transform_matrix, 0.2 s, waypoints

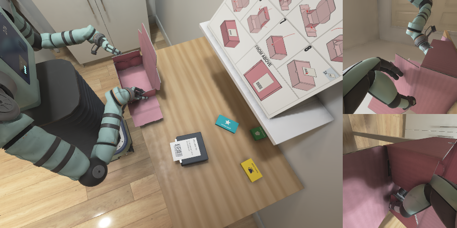R 451 -106 759, 74 -20 -64, -1 95 -30, 0, tips 14 26 103, 17 36 103, 5 36 103. L 396 128 834, 67 -56 -49, 1 67 -74, 50, tips 13 -8 104, 17 -69 105, 3 -71 105. Base. Camera 418 -537 1506, 15 36 -92, 93 -36 1
right matrix: -0.670 -0.007 0.742 0.451 -0.230 0.953 -0.199 -0.106 -0.705 -0.304 -0.640 0.759; gripper: 0.000; thumb: 0.014 0.026 0.103; index: 0.017 0.036 0.103; middle: 0.005 0.036 0.103
left matrix: -0.746 0.008 0.665 0.396 -0.491 0.668 -0.559 0.128 -0.449 -0.744 -0.495 0.834; gripper: 0.050; thumb: 0.013 -0.008 0.104; index: 0.017 -0.069 0.105; middle: 0.003 -0.071 0.105
base: 0.000 0.000 0.000

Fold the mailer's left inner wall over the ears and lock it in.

right matrix: -0.669 -0.006 0.743 0.451 -0.222 0.956 -0.192 -0.106 -0.709 -0.293 -0.641 0.757; thumb: 0.011 0.046 0.095; index: 0.016 0.023 0.096; middle: 0.004 0.034 0.102
left matrix: -0.739 -0.005 0.673 0.396 -0.503 0.669 -0.547 0.126 -0.447 -0.744 -0.497 0.833; gripper: 0.051; index: 0.017 -0.073 0.105; middle: 0.003 -0.072 0.105
base: 0.000 0.001 0.000
